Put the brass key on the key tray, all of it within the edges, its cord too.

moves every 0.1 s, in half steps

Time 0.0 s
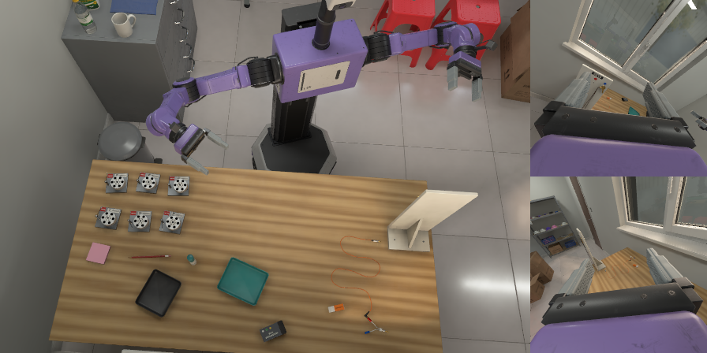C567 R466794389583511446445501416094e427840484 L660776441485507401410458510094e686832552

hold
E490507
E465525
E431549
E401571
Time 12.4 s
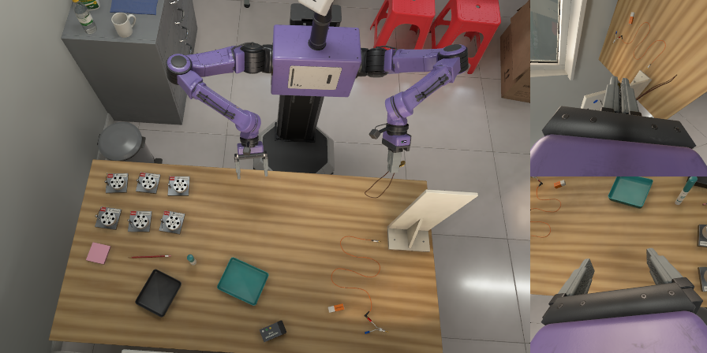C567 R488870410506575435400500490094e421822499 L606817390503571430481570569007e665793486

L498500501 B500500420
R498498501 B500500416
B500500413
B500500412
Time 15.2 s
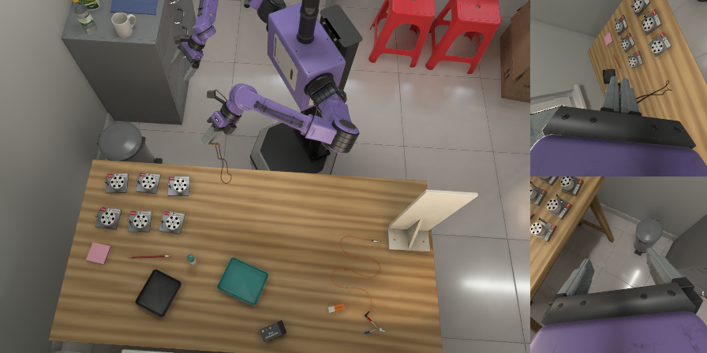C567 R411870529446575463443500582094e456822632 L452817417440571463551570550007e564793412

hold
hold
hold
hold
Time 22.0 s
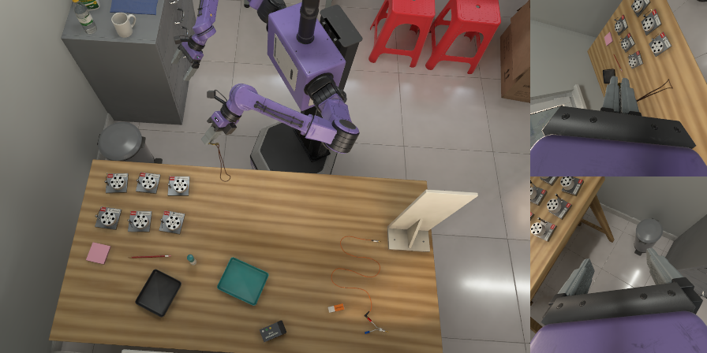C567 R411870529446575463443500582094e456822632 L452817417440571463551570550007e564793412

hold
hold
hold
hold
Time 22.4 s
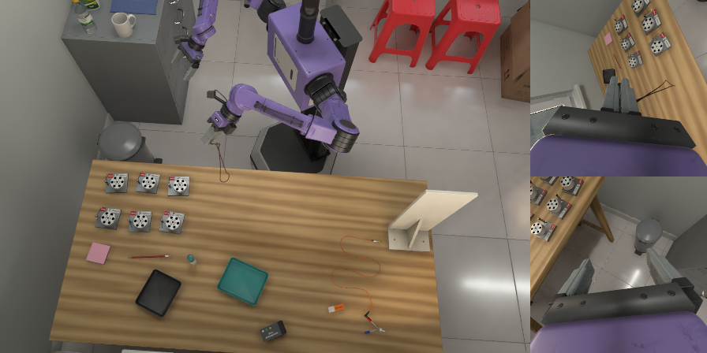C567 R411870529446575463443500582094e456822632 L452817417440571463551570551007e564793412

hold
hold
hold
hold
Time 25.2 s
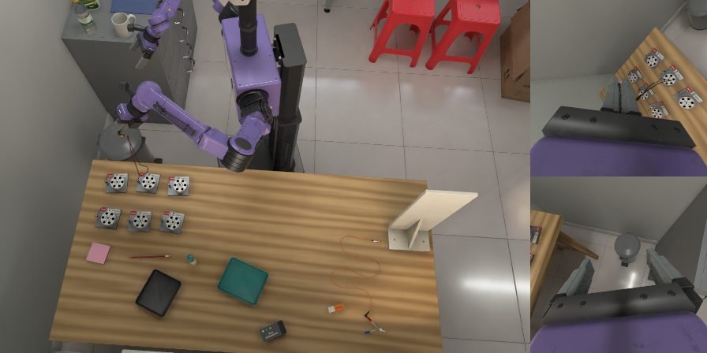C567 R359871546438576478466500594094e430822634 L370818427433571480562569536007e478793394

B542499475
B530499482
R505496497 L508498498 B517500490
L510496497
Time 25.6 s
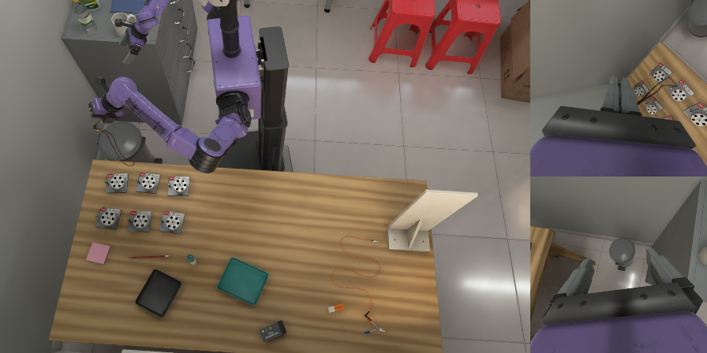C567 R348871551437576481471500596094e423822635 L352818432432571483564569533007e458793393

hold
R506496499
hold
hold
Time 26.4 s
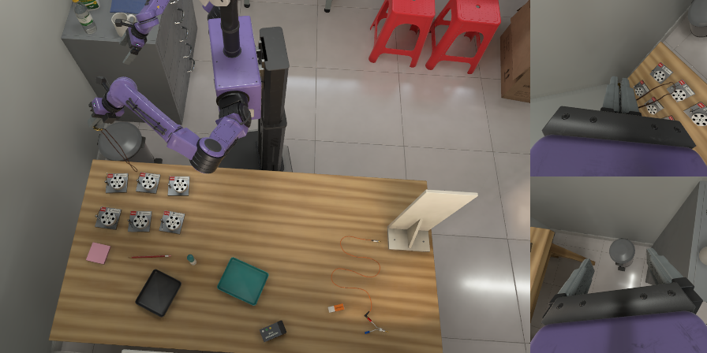C567 R349870551437575481471500596094e423822635 L353817432431571483564570532007e458793393

E577496
E609494
R499500498 E635493
E654492
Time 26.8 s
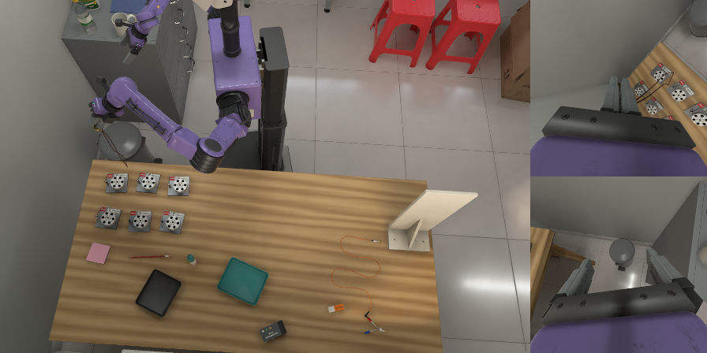C567 R348870551437575481471500596094e423822635 L353817432431571483564570532007e458793393

E664491
L502500498 E664491
E654492
E635493
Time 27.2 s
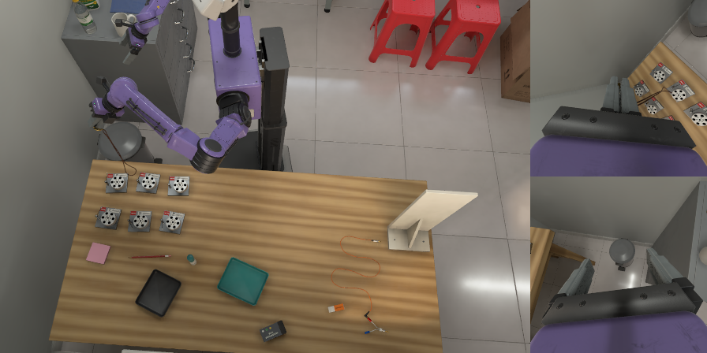C567 R348870551437575481471500596094e423822635 L353817432431571483564570532007e458793393

E607494
E574496
hold
hold
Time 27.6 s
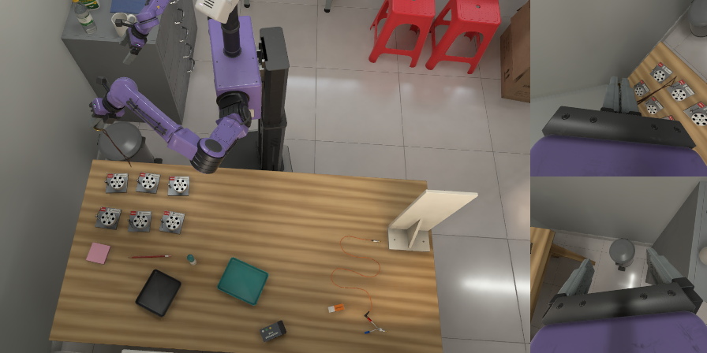C567 R349870551437575481471500596094e423822635 L353817432431571483564570532007e458793392

hold
hold
hold
hold
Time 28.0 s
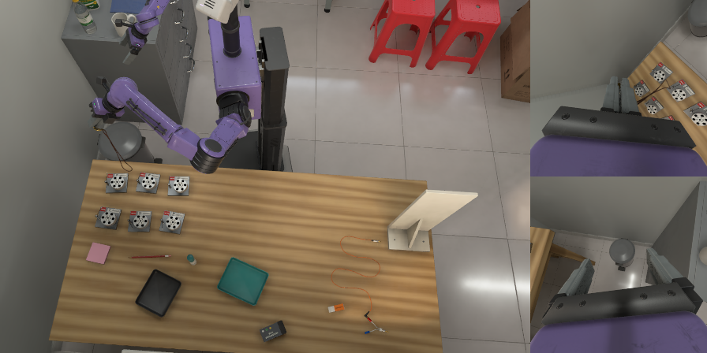C567 R348870551437575481471500596094e423822635 L353817432431571483564570532007e458793392

hold
hold
hold
hold
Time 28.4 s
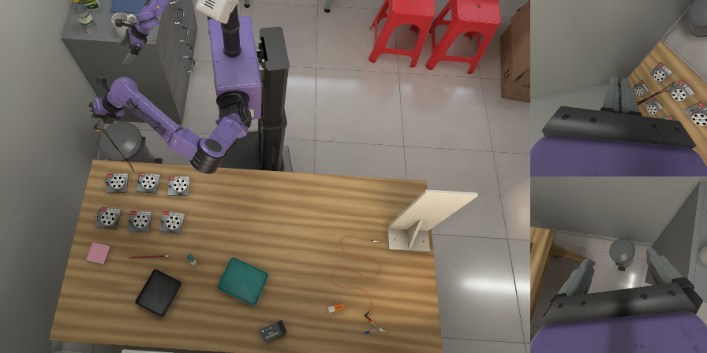C567 R348870551437575481471500596094e423822635 L353817432431571483564570532007e458793392

hold
hold
hold
hold
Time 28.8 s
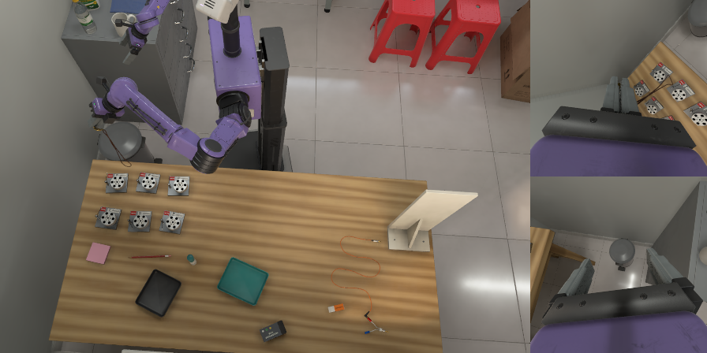C567 R348870551437575481471500596094e423822635 L353817432431571483564570532007e458793392

hold
L501498497500498500500
L504500491501496502500
L506500480504492502500
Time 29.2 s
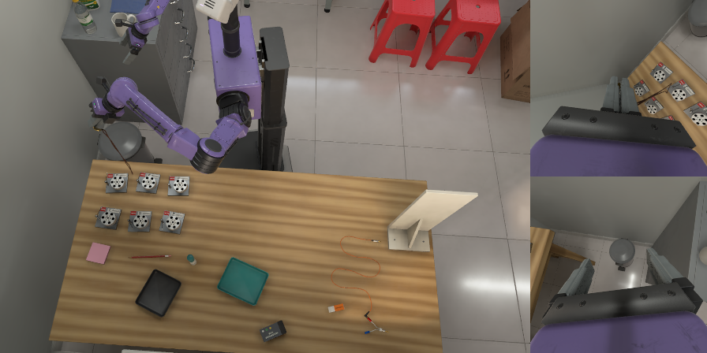C567 R348870551437575481471500596094e423822635 L353817431431571483564570533007e458793392

L509500469506488506500
L514500455507484507500
L517500444508480509500
L522502430511474510500e527542469
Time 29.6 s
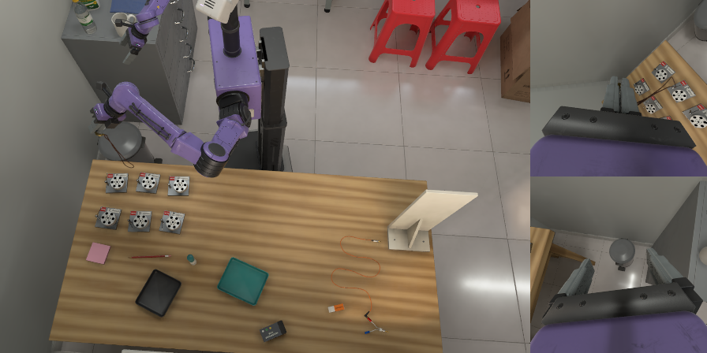C567 R348870551437575481471500596094e423822635 L355817425430569480559570540007e461796390

L526502417513470513500e530554465
L529504404516464514500e532568461
L532504393517460515500e536572463
L535504386518456517500
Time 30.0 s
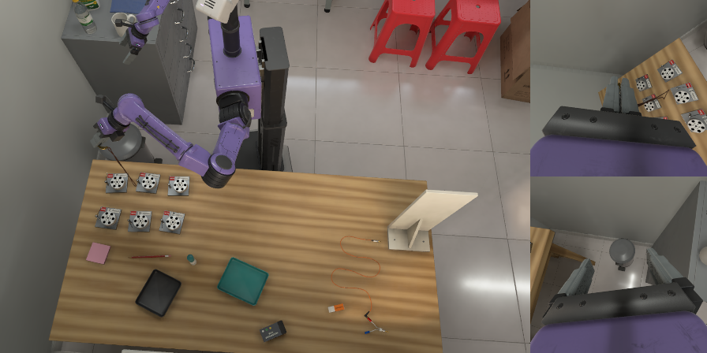C567 R348870551437575481471500596094e423822635 L359818411430566473545570555007e466805384

R500498500 L535504383518456517500
L537502382518454517500e533568477
L539502381518454517500e533564481
L538504379518454517500
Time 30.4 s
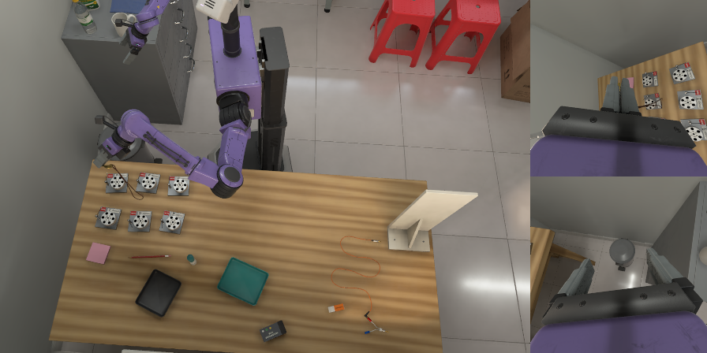C567 R349870551437575481471500596094e423822635 L364818393431563463523567571007e472816380

L538504379519454519500
L539504381519456519500
L539506381521456518500
L539506381518456517500
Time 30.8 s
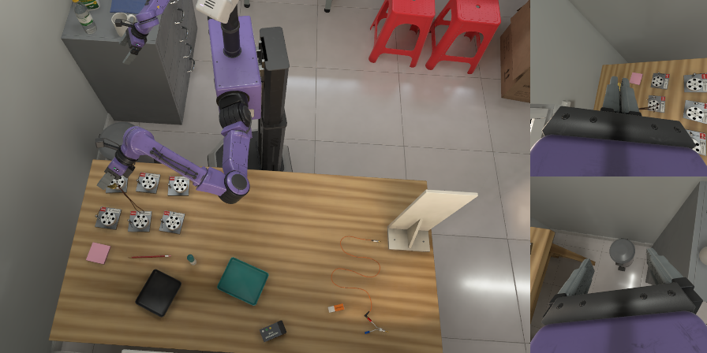C567 R348870551437575481471500596094e423822635 L370819374435561454498559580007e477825378

L539506381518454517500
L540506383518454517500
L540508383518454517500
L541510385518456517500
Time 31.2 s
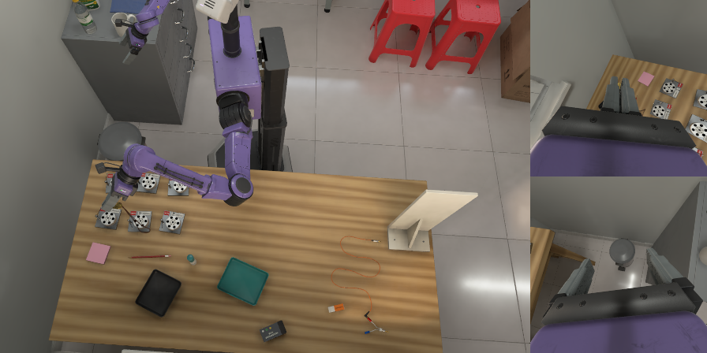C567 R348870551437575481471500596094e423822635 L376820355442560445473549583007e480830378

L541514385518456517500
L541518385519456519500
L541522385519454519500
L539524386519454519500
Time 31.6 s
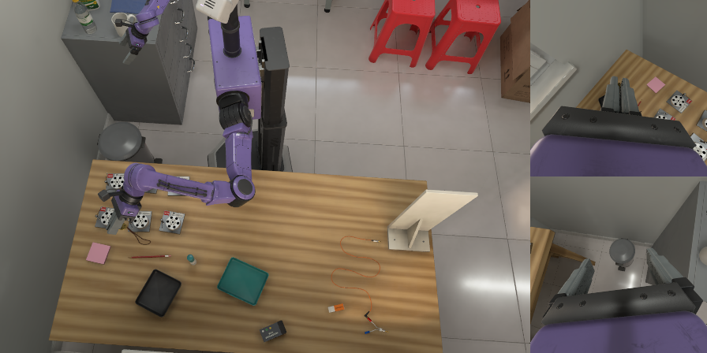C567 R348870551437575481471500596094e423822635 L382823336450561439449537578007e481832378

L540528387518456517500
L540530390518456517500
L540534390518456517500
L539536393518456517500
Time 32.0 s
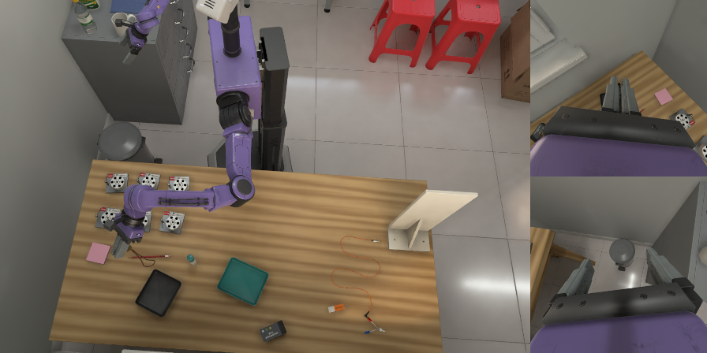C567 R348870551437575481471500596094e423822635 L388827318460564434429523566007e481832378

L538540396518456517500
L535540402517458515500
L532538411515462516500
L529532423513466513500
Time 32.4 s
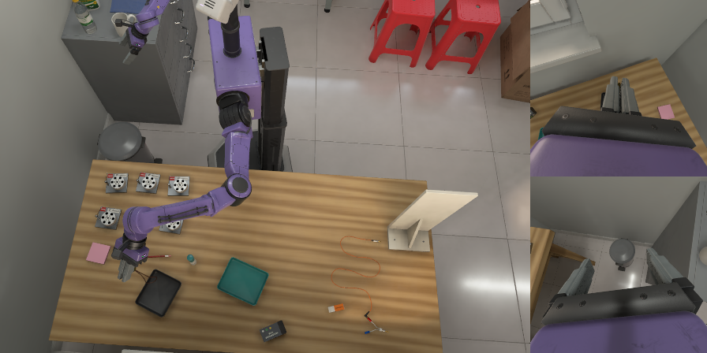C567 R348870551437575481471500596094e423822635 L394834302470568433414510549007e478828378

L524528433510472512500
L520522445508478509500
L516518457507482507500
L510512470506486506500
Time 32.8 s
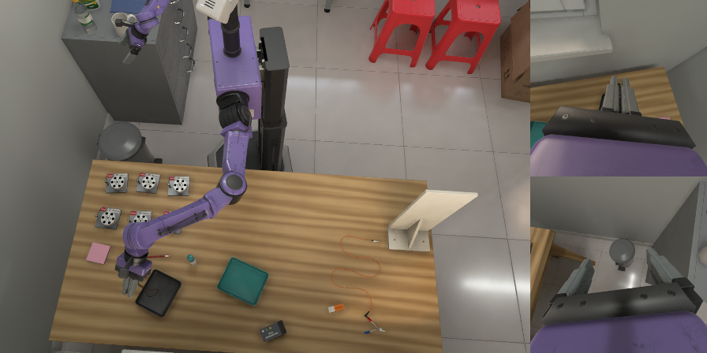C567 R348870551437575481471500596094e423822635 L397838292475570433407502537007e474825378

L507508481
L503502489
hold
hold
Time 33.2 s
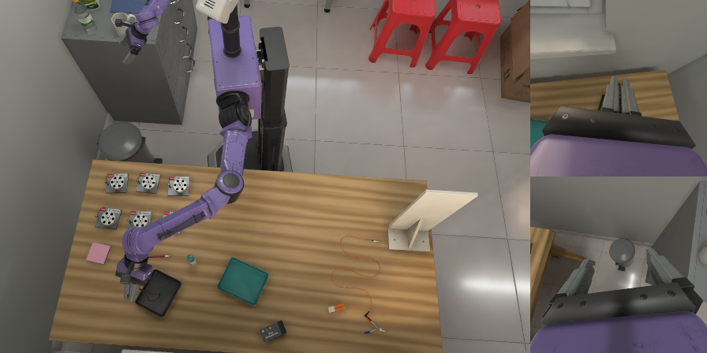C567 R348870551437575481471500596094e423822635 L398839290477571433406500533007e473823378

hold
hold
hold
hold
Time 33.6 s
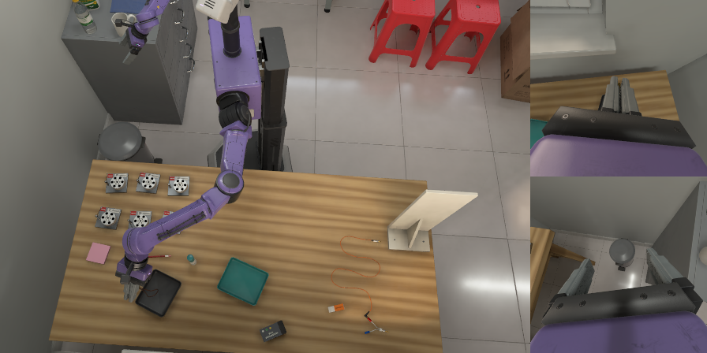C567 R348870551437575481471500596094e423822635 L398839289477571433406500533007e473823378

hold
hold
hold
hold
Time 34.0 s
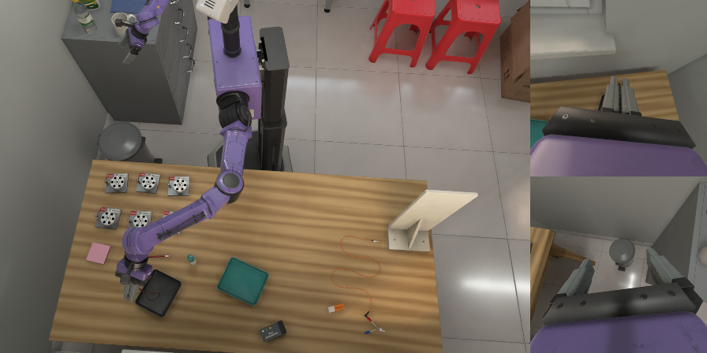C567 R348870551437575481471500596094e423822635 L398839289477571433406500533007e473823378

hold
L501508502
L501518502
L499538503
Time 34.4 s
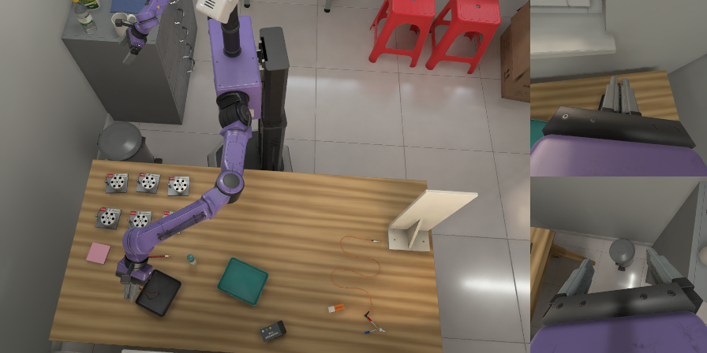C567 R348870551437575481471500596094e423822635 L398840290477571433406500533007e473824378

L498556504501500502500
L489570509
L484576520
L483576532
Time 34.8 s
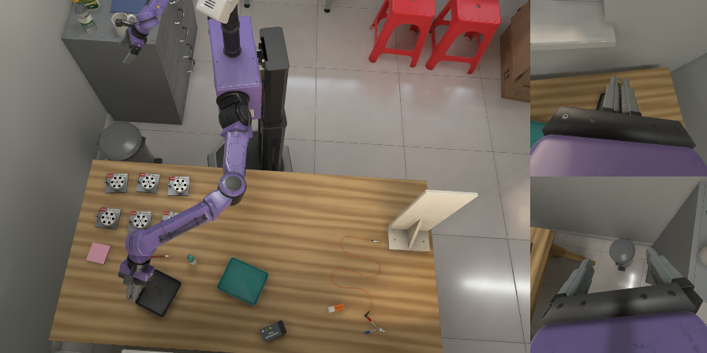C567 R349870551437575481471500596094e423822635 L397850291476571434406500533007e475827378

L487574544
L502572548
L516570549
L533568541
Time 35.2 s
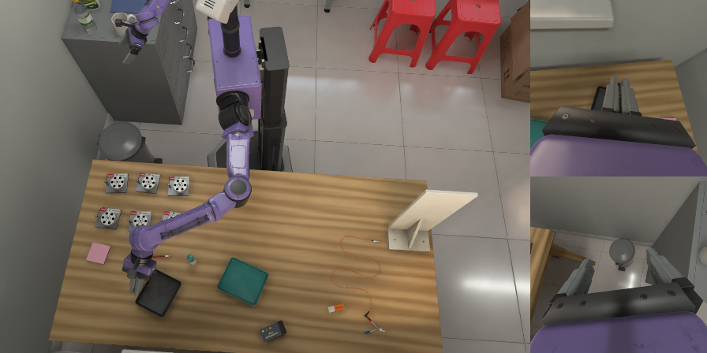C567 R348870551437575481471500596094e423822635 L396860297476571433406500533007e481834378

L544568529
L550568511e551552513
L552568493
L546568476
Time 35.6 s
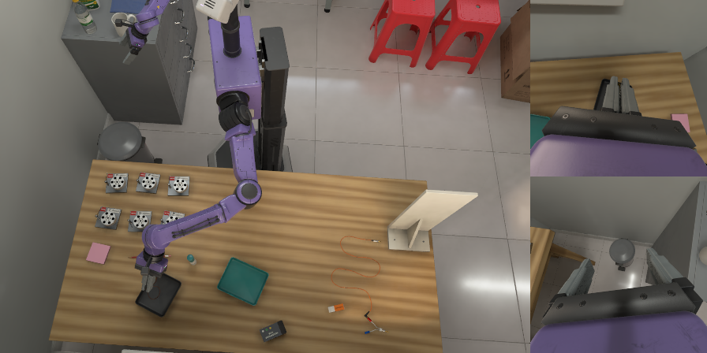C567 R349870551437575481471500596094e423822635 L404872301476571434406500534007e489843379

L539566461
L524568452
L507568448
L489568448
